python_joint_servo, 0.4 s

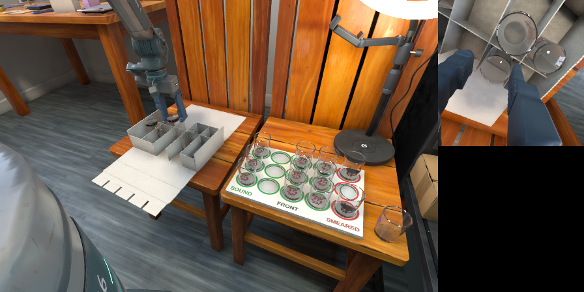R joints -60 78 62 0 40 12, 369 584 489, 0 -1 -100, -74 67 0, 54. Torso joints 32. Base. Camera 249 -139 901, 31 72 -62, 90 -44 -7
arm.servo_j([-1.046, 1.363, 1.088, -0.003, 0.692, 0.210])
arm.gripper.move(0.054)
torso.move(0.032)
base.move(0.000, 0.000, 0.000)

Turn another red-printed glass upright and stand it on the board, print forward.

arm.servo_j([-1.047, 1.365, 1.087, -0.002, 0.693, 0.209])
arm.gripper.move(0.038)
